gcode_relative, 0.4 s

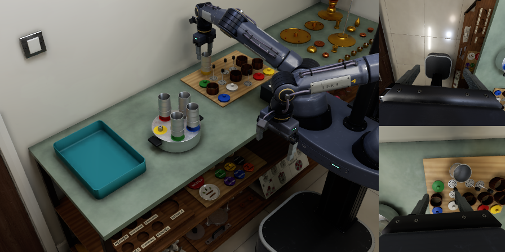R 56 -765 970, 0 1 -100, -100 -6 0, 65. L 444 -33 1129, 0 0 -100, 0 -100 0, 110. Base. Camera 1230 483 2011, -49 -57 -66, -75 66 -2

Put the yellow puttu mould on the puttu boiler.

T1 G91 G1 X-51.2 Y-43.6 Z-10.0
